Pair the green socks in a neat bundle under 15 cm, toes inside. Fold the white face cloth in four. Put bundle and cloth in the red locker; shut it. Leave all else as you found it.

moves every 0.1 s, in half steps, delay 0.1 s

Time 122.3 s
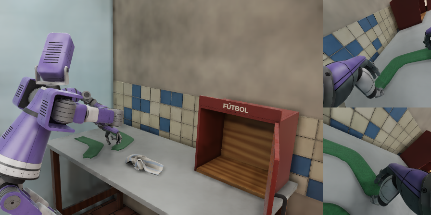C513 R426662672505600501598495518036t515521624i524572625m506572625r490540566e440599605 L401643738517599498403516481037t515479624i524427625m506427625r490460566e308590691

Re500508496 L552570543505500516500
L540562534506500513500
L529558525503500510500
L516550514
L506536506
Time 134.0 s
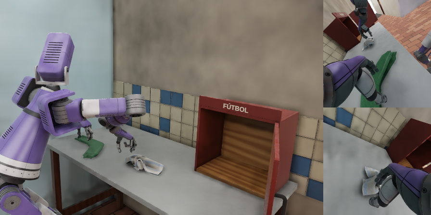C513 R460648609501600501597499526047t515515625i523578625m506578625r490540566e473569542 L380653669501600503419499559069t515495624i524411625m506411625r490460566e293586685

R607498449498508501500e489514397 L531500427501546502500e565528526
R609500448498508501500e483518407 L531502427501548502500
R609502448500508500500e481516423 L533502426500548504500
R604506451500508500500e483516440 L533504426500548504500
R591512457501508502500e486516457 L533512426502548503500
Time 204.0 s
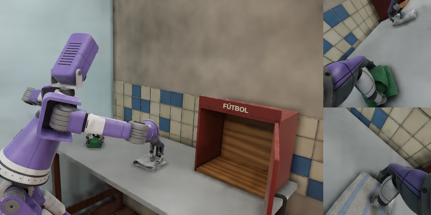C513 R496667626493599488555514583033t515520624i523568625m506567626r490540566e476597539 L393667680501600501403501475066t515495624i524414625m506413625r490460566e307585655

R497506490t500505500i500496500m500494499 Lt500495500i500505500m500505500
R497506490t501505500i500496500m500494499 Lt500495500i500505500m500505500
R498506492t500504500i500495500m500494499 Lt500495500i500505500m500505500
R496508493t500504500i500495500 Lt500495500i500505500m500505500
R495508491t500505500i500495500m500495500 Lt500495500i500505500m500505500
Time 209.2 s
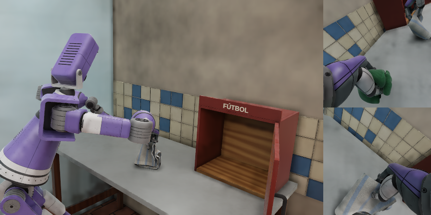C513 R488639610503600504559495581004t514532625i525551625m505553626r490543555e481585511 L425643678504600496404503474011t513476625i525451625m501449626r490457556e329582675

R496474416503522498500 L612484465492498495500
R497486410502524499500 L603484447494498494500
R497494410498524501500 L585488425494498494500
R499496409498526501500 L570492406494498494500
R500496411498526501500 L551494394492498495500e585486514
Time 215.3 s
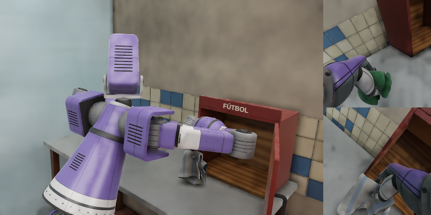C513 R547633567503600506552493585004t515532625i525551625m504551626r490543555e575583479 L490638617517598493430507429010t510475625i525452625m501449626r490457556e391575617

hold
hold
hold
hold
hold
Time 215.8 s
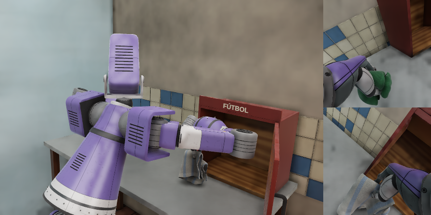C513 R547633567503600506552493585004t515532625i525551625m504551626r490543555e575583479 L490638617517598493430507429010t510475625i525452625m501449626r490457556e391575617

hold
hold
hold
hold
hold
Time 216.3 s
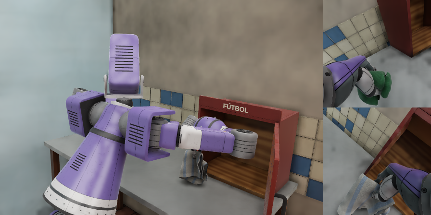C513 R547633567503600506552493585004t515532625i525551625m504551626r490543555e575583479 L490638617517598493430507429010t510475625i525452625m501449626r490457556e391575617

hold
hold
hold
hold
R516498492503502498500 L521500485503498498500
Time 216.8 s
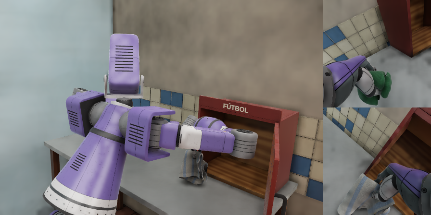C513 R547633567503600506552493585004t515532625i525551625m504551626r490543555e575583479 L490638617517598493430507429010t510475625i525452625m501449626r490457556e391575617

R535498484505504497500 L546500468508498498500
R554498474509506495500 L570498450512496497500
R566498470509506492500 L586500441514496496500e627506533
R569498467509506492500 L592500435513496494500e643506523
R567498468509508492500 L591500438514496496500
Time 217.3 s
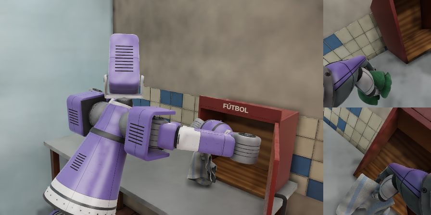C513 R561633561509599512555485582004t515532625i525551625m504552626r490543555e573583465 L508639606520598503432516428010t510475625i525452625m501449626r490457556e417577623

R569498467512508493500 L593498434516494495500
R570496469511508491500 L590500436516494495500e645520480
R571496466511508491500 L592500435516496495500e642516468
R567498468511508491500 L593500437515496493500e632514455
R569498467511508491500 L592502435515496493500e626518445
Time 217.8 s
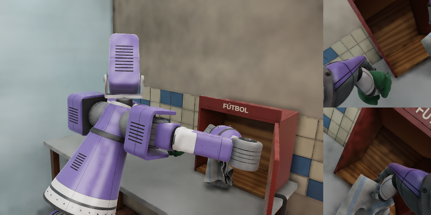C513 R579632553517596520560473576004t515533625i525551625m504552626r490543555e568581450 L532639590524596517436528428010t510475625i525452625m501449627r490457556e454582618

R570496469512506493500 L593498437516496495500e617518434
R569500472510506494500 L593500441516496495500e603516431
R572500480509508492500 L596500451513496494500e591512426
R574504499508506493500 L600504479511496495500e568512438
R577508519507504496500 L601506512510498497500e543534451
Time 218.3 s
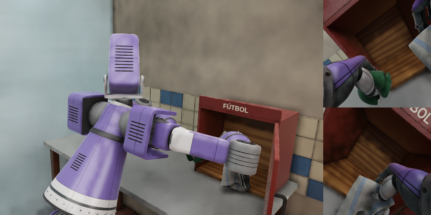C513 R598632547525593527562463569003t515533625i525551625m504552626r490543555e565580444 L557638577527592530441540430010t510475625i525452625m501449627r490457556e480585600

R572512541505502497500 L592508545e514552473
R565516557 L581510568e500560484
R561524566 L572514580e495560484
R562532572498502501500 L568522581e502554476
R564544571 L556532569498500501500e508538471
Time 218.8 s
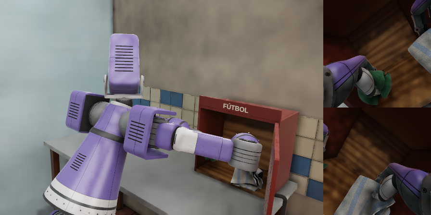C513 R616637562525592528562462568003t515533625i525551625m504552626r490543555e572584460 L578642593526591531441541430010t510475625i525452625m501449627r490457556e483599592

R560552569497500502500 L543540556497500502500e514520473
R556556562497500502500 L532542541497502502500e515510475
R552554559497500502500 L523544530495502503500
R547554554495500503500 L516548523493500504500
R541546548493500504500 L511548514493500504500
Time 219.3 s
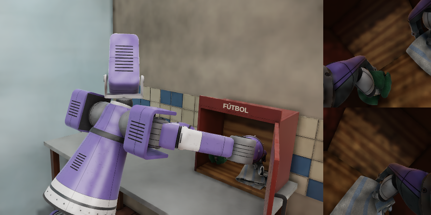C513 R630650576523594526563466569003t515533625i525551625m504552626r490543555e575589479 L586652602523593527439536429010t510475625i525452625m501449627r490457556e486602586

R533536539495500503500 L507542508495500503500
R525526529497500502500 L503534505497500502500
R516514514 L501518502498500501500
hold
R502500499500502500500 L500500500
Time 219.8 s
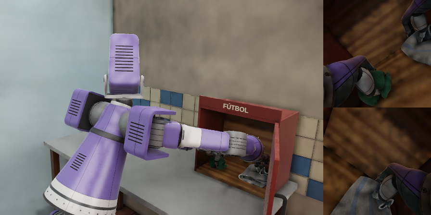C513 R636657583520595522564470571003t515533625i525551625m504552626r490543555e573591498 L587660603521595524438532428010t510475625i525452625m501449627r490457556e488605580

hold
R500502500
hold
hold
R500498500t502520493i497492497m502491495r500500501 L500498500t507476494i497506497m504510494r500500501
R500496500t501505497i499507500m502505498r500498505 L500496500t505496500i501486503m504492500r500501504
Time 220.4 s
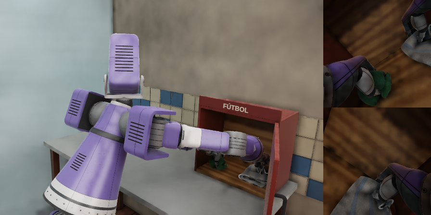C513 R636657583520595522565470570004t515533625i525552626m504552626r490543556e573591498 L587660603521595524439532428010t510475625i524452625m502448627r490457556e488605580

R500494500t500487500i501523501m502522500r500497507 L501494502t505519501i501463503m502468501r500503507
R500490500t500480500i499526500m501525500r500499506 L500490500t504528500i501457500m502462499r500501506
R500484500t500477500i499521499m501523499r500499506 L500484500t502531498i499468497m501466497r500501506
R500476500t500488500i498511499m500512499 L500474500t501516498i498482497m501481497r500500504
R497456495502500499500t500496500i499504499m500504499 L499444498502500499500t500504499i498494499
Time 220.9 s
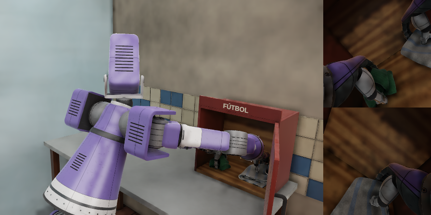C513 R636655583521595522564470570049t515514624i524578626m507578625r490540564e573590497 L587657603521595524439532428079t515502625i525408626m506408626r490459564e488604581

R491436489505498497500i500501500r500500501 L494414494m500498500e492460540
R474430473506498494500t500501500 L482406483502500499500
R459434455504500495500 L470420469502500499500
R444450438e501476401 L455450457
R436464429e494478401 L446476449
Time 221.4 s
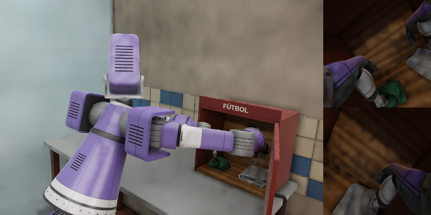C513 R630639577524594525563465569052t515513624i524580625m506580625r490540566e575584483 L583638599522594526439534428084t515502624i524404626m506404625r490459566e485597590

R430474423 L442492444
R430476423501498502500 L441494442
R427480422 L440496440499500503500e485506514
R427478422 L441496442e490504511
R430476423 L441496442e494506506
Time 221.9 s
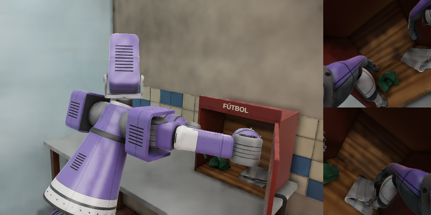C513 R612631557524593526563464569052t515513624i524580625m506580625r490540566e571580457 L568635584522594526439534429083t515502624i524404626m506404625r490459566e479598597

R431478425 L442498444e494510501
R440480436 L451496450e498508497
R453486449 L462498460e500508496
R476496472 L479500477497500502500
R492500491 L493500492
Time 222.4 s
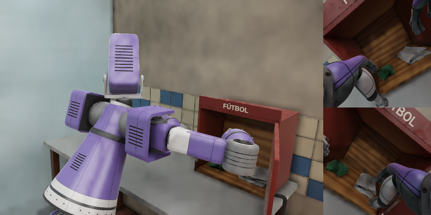C513 R597626541524593526563464569052t515513624i524580625m506580625r490540566e561578438 L555633572522594525439534429083t515502624i524404626m506404625r490459566e478600597

hold
R500502500
hold
hold
L502500499
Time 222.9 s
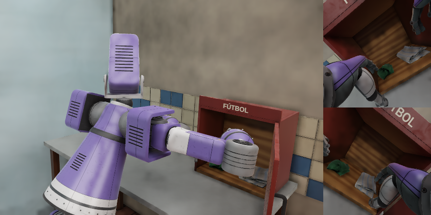C513 R597626540523594526563465570052t515513624i524580625m506580625r490540566e560578436 L555633572521595524439532428083t515502624i524404626m506404625r490459566e478600597

hold
hold
hold
R516508511496506500500t500504500i500496500m500496500
R535520523491510501500t500506500i500497500m500498500
R551530534488516503500t500502500i500498500 L500502500
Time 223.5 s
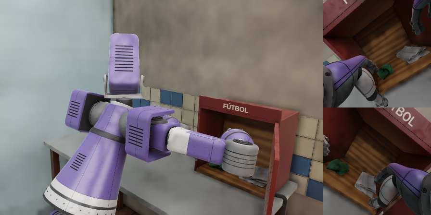C513 R599627541524594524565466569049t515515624i524579625m506579625r490540566e563578440 L555633571521595524439532428083t515502624i524404626m506404625r490459566e478600597

R563536542485518502500t500503500i500498500m500499500
R566536544484520500500t500510498i499494499m500494499r500500498
R567538546482520501500t500501500i500499500m500500501r500500501
R566540544485518502500m500500501r500500501e530504592
R565542542487516501500t500495501r500500501
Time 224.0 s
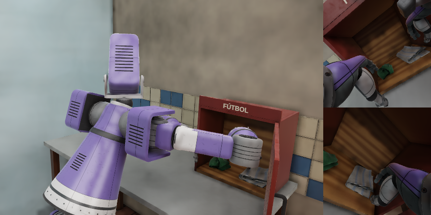C513 R613636550524597508575476562036t515523623i523574625m506575624r490540565e571580458 L555634571521595524439532428083t515502624i524404626m506404625r490459566e478600597

R564546541488514500500
R559550539491512501500
R549544534
R535536523
R519522512
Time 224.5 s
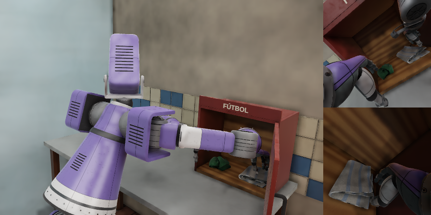C513 R629648560522597496582483555043t515518624i524576625m506577626r490540566e575583479 L555634571521595524439532428083t515502624i524404626m506404625r490459566e478601597

R507510503
hold
hold
R500516504t500505500i500495500m500494500
R501532509
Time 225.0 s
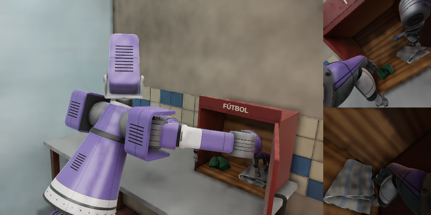C513 R631651562523597497582483555043t515518624i524576625m506577626r490540566e575585482 L555634571521595524439532428083t515502624i524404626m506404625r490459566e478601597

R501540509t500505500i500495500
R500538507t500504500i500495500m500494500
R499532503t500504500i500495500m500494500
R500524500i500495500m500494500
R503512501t500504500i500495500m500494500
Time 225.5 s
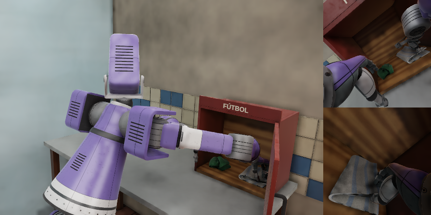C513 R631660563523597497582483555029t515525624i524569625m506568626r490540566e575589486 L555634571521595524439532428083t515502624i524404626m506404625r490459566e478601597

R504506502t500504500i500494500m500494500
Rt500504500i500494500m500494500
R503502501t500505500i500494500m500494499
R503502501t500505500i500493499m500493499
R504502502t500505500i500493499m500493499
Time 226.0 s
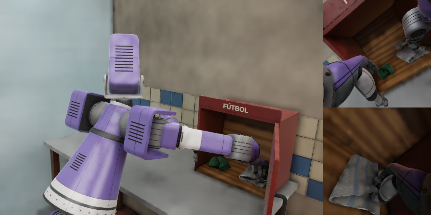C513 R632660564523597497581482555016t515530625i524562626m506560626r490540566e575590487 L555634571521595524439532428083t515502624i524404626m506404625r490459566e478601597

R504502502t500506500i500493500
Rt500507500i499493500m500494500
R503502501t500507500i499493500m500494500
R504502502t501508499i499491498m500494499
Rt501509499i500491498m499493499
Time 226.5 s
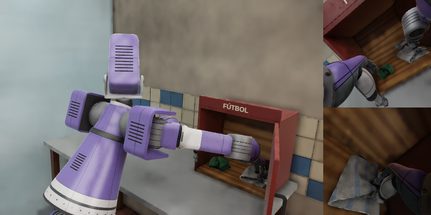C513 R633660565523597497581482555005t514534626i524555627m507553627r490540566e574590488 L555634571521595524439532428083t515502624i524404626m506404625r490459566e478601597

Rt501509498i499494498m499495498
Rt502515496i498492498m499493497r500500498
Rt502521493i497490496m499491495r500500497
Rt503521493i497489496m499490495
Rr500500497
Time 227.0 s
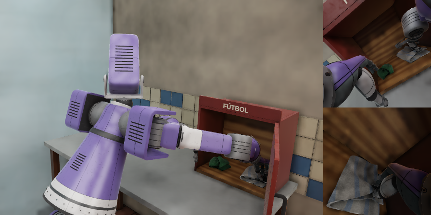C513 R633660565523597497582482555002t514534626i525551626m507551627r490540564e574590488 L555634571521595524439532428083t515502624i524404626m506404625r490459566e478601597

Rr500500497
hold
Rr500500497
R497498499
R496490498r500501497
R495482491500498500500
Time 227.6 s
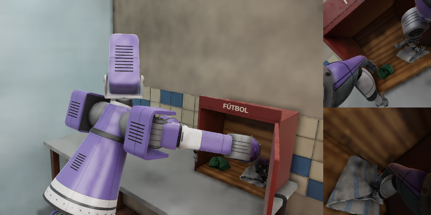C513 R633660565523597497582482555001t514534626i525549625m507551627r490540559e574590488 L555634571521595524439532428083t515502624i524404626m506404625r490459566e478601597

R494478487r500501498
R490482480r500501498
R484492477r500501499
R484502474r500501499
R485506476498500501500r500501499
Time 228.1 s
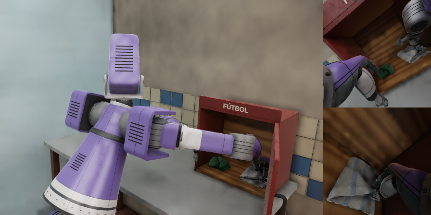C513 R630656561523597497581482556001t514534626i525549625m507551627r490542556e575587480 L555634571521595524439532428083t515502624i524404626m506404625r490459566e478601597

R490512483
R494514490r500501500
R498510497
hold
hold
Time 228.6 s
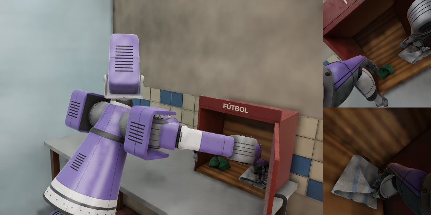C513 R629658557523597496581483556001t514534626i525549625m507551627r490543556e575588478 L555634571521595524439532428083t515502624i524404626m506404625r490459566e478601597

hold
R497498499t502518494i498495498m499493496r500499501
R496496498t502505497i501509502m500505498r500498504
R494496494t501490499i501522502m500518500r500499505
R489496490t501484499i500525500m499521499r500497507
R484496486t501482499i500521497m499520499r500498507
R480494482t500490500i498511498m500510499r500499505
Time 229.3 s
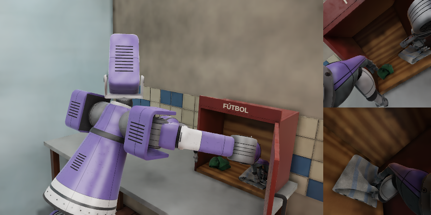C513 R627657556523597497581483556030t515524625i525569627m506569626r490540562e575587475 L555634571521595524439532428083t515502624i524404626m506404625r490459566e478601597

R479492480t500497500i499504500m500504500
R479486480
R483472484t500501500i500499500
R486458488502498499500
R472444482506492499500
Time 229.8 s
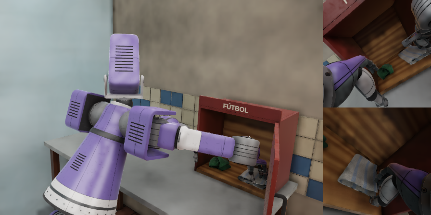C513 R622653551523597497581482556042t515518625i524575626m506576625r490540566e574585468 L555634571521595524439532428083t515502624i524404626m506404625r490459566e478601597

R453434472512486500500
R444430466514482501500
R442432465515482502500
R442434463514484503500
R444436462514488503500
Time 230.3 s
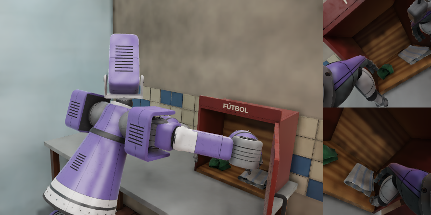C513 R611637545523597509574476563042t515518625i524575625m506576625r490540566e569580452 L555634571521595524439532428083t515502624i524404626m506404625r490459566e478601597

R451446466511492503500
R462458472508494502500
R478478483504496502500
hold
hold
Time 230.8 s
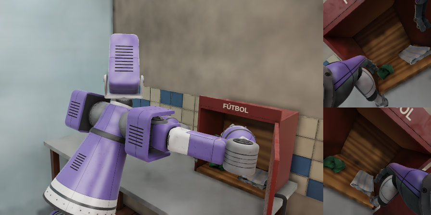C513 R600625538521596519570472566042t515518625i524575625m506576625r490540566e561578438 L555634571521595524439532428083t515502624i524404626m506404625r490459566e478601597

hold
hold
hold
R491482482499504503500t500505500i500495500m500495500 L483500515
R482464459500510504500 L466502532499502503500
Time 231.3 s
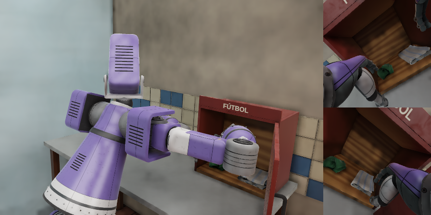C513 R599625537520596519570472566042t515518625i524575625m506576625r490540566e561578438 L555634571521595524439532428083t515502624i524404626m506404625r490459566e478601597

R472446438500514504500t500505500i500495500m500495500 L446502549499506503500e442496551
R468436428500518504500t500505500i500495500m500495500e451502446 L436504557499506503500e427492561
R467430422500520507500t500505500i500495500m500495500e446508446 L431504563497506502500e415494561
R466430420500520507500t500505500i500495500m500495500e446510449 L429504564497506502500e407498554
R463430420500518507500t500505500i500495500m500494500e447508455 L431504563498506504500e404492549
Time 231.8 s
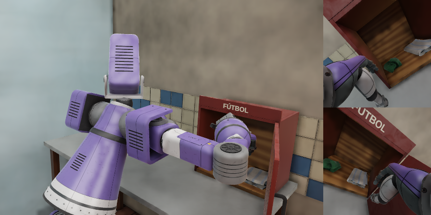C513 R592609520518597517580475555025t515526625i524567625m506567626r490540566e551577426 L540634585521595522435530431083t515502624i524404626m506404625r490459566e463600610

R463428420500520507500t500505500i500495500m500495500e449510463 L431504563498506504500e400484544
R466430420500520507500t500505500i500495500m500494500e455510471 L431506563498506504500
R467432422500520507500t500505500i500495500m500494500e462514476 L433504559498506504500
R466430420498520508500t500505500i500495500m500494500e468514482 L441502552498506504500
R466428420498518508500t500505500i500494500m500494500 L457500540
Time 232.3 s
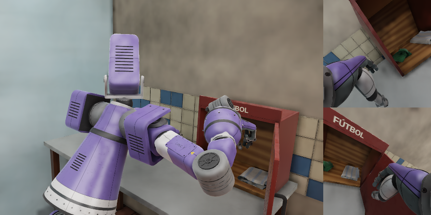C513 R581589497516598514590480538009t515534625i524558626m506557626r490540566e536581415 L521635602519596519430527434083t515502624i524404626m506404625r490459566e432596621

R467430419501518509500t500505500i500494500m500494500 L477504523498502501500
R473430421500518507500t500506500i500494500m500495500
R492432421500518507500t500506500i500495500e486484492 L500500500
R518432421500516507500t500504499i499497499m500497499e476462487
R550444432t500508497i499495498m500496498r500500498e474452488
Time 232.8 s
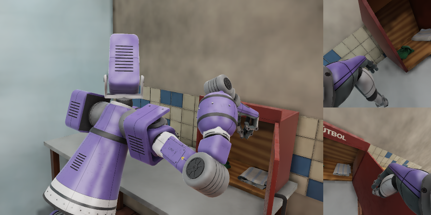C513 R577573479512598513596485525000t515541625i524552626m506551626r490540566e532581413 L518636605519597518429526435083t515502624i524404626m506404625r490459566e427595622

R576456444498504501500t501509496i498495498m500495497r500500497e497462499
R595470452t500505498i499498499m500498498r500500497e521476511
R603482454t500504499i499498499m500498499r500500497e530490515
R603500454r500500497e527496514
R600516456r500501498e521500511
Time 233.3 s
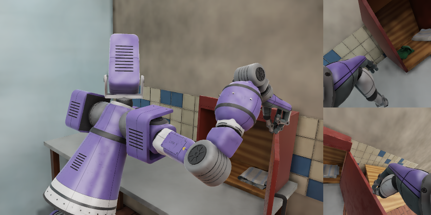C513 R600565463510599512597487522000t515542624i523551625m507551625r490540562e534572414 L518636605519597518429526435083t515502624i524404626m506404625r490459566e427595622

R588544460e507506503
R568568470e492512495
R539574483
R514568496
R500542500
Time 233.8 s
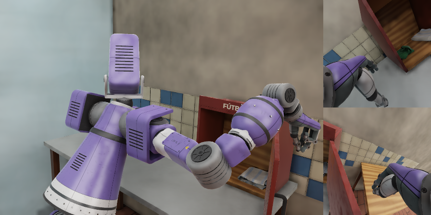C513 R615579457511599511597487522000t515542624i524551625m507551625r490541561e532574413 L518636605519597518429526435083t515502624i524404626m506404625r490459566e427595622

hold
hold
hold
hold
R480502517501496502500
R455504534501492506500
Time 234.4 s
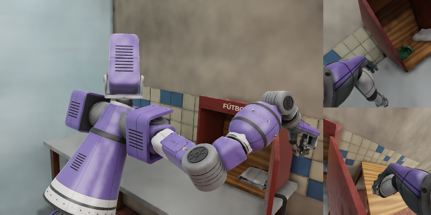C513 R614581457511599512597487522000t515542624i524551625m507551625r490541561e531575412 L518636605519597518429526435083t515502624i524404626m506404625r490459566e427595622

R431506551501488509500e487508494
R419506563500486512500e493508497 L498500501
R418506573499482514500e504498502
R419502579499478517500e516494507
R427502584499474517500e529494513
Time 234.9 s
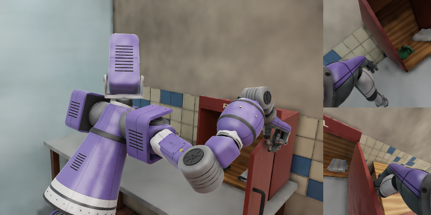C513 R596583472500599512594495534000t515542624i524551625m507551625r490541561e528576411 L517636605519597518429526435083t515502624i524404626m506404625r490459566e427595622

R431500591498474515500e543492521
R435502593497474511500e548492525
R436500595499474505500t501508497i499496499m499496498e551492530
R439500596501474502500t501512495i499494498m499494497r500501498e555494537
R443500595502476499500t501513495i498493498r500501497e561492547
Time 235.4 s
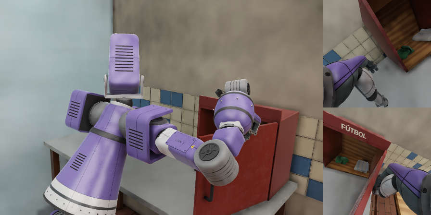C513 R576583498489599509582504556000t515543624i524551625m506550625r490542560e542573419 L517636605519597518429526435083t515502624i524404626m506404625r490459566e427595622

R446498600502476496500e570494558
R455500602501478495500r500501497
R464500606503480493500t501509497i499495498
R470500609506484491500t501506498i499496498m500497498r500501498
R475500609507490489500t501502499i500499499m500500499r500500501
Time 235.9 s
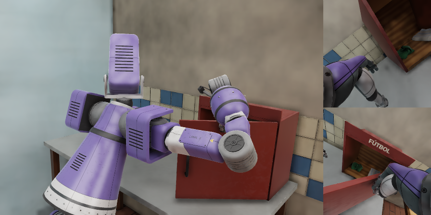C513 R566583522492599508571500570000t515543624i523550626m506550625r490543556e558572433 L518636605519597518429526435083t515502624i524404626m506404625r490459566e427595622

R476500608509494488500r500499503
R484500596512496488500m499499500r500498504
R486502585513498487500
R488502573513500487500m500498500
R489500567513498487500r500500501
